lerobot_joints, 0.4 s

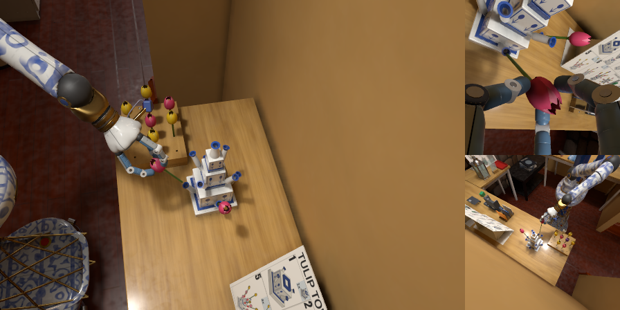R joints -67 51 -70 117 55 13 59, 595 -6 1014, 57 -41 -71, -14 -90 41, 31, tips 0 -24 146, 21 11 146, -20 12 146. Torso joints 583. Base. Camera 619 -452 1794, 19 48 -86, 97 -22 9
{"j1.pos": -66.5, "j2.pos": 50.9, "j3.pos": -69.8, "j4.pos": 117.2, "j5.pos": 55.1, "j6.pos": 13.4, "j7.pos": 59.4, "grip.pos": 22, "thumb_x.pos": 0.0, "thumb_y.pos": -23.9, "thumb_z.pos": 145.7, "index_x.pos": 20.7, "index_y.pos": 11.3, "index_z.pos": 146.2, "middle_x.pos": -20.3, "middle_y.pos": 11.7, "middle_z.pos": 146.4, "t1.pos": 583.3, "forward.pos": 0.0, "left.pos": 0.0, "turn_left.pos": 0.0}

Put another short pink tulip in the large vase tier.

{"j1.pos": -63.7, "j2.pos": 54.4, "j3.pos": -65.8, "j4.pos": 115.1, "j5.pos": 56.7, "j6.pos": 10.9, "j7.pos": 60.2, "grip.pos": 12, "thumb_x.pos": 0.0, "thumb_y.pos": -20.8, "thumb_z.pos": 144.5, "index_x.pos": 16.5, "index_y.pos": 9.3, "index_z.pos": 144.9, "middle_x.pos": -14.9, "middle_y.pos": 8.4, "middle_z.pos": 144.0, "t1.pos": 583.3, "forward.pos": 0.0, "left.pos": 0.0, "turn_left.pos": 0.0}
